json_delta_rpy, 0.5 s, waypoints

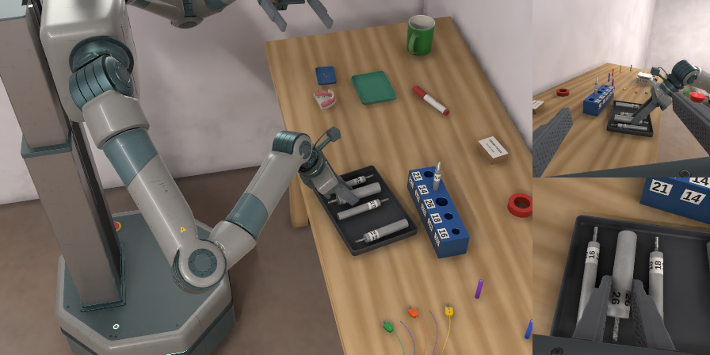R 600 -314 23, 55 11 -83, 19 -98 0, 25. L 572 82 260, 26 -96 -10, -92 -28 27, 128. Camera 280 -1505 1366, 7 69 -72, 99 -15 -5

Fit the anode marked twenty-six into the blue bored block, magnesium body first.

{"right": {"position": {"x": 7.6, "y": -4.7, "z": 69.8}, "rotation": {"roll": 8.5, "pitch": 5.3, "yaw": -9.4}, "grip": 0.00}, "left": {"position": {"x": -0.2, "y": 0.0, "z": 0.1}, "rotation": {"roll": 0.0, "pitch": -0.1, "yaw": 0.0}}}
